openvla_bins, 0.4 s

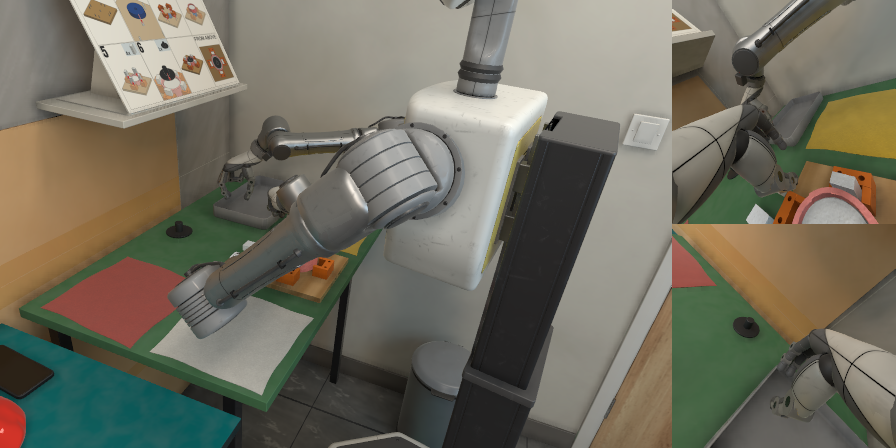R -299 -88 1434, -10 89 45, -99 -14 4, 40, tips 14 23 134, 26 79 135, 6 79 135, -11 43 72. L -135 -8 1263, -12 67 73, 37 71 -59, 23, tips 14 -23 134, 17 -79 135, 7 -47 80, -11 -44 71. Base. Camera 696, 10 -88 -46

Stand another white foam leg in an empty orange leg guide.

128 128 128 128 128 128 98 128 128 128 128 128 128 128 128 128 128 128 128 115 131 133 107 139 174 56 128 128 128 128 128 128 128 128 128 128 128 128 128 128 128
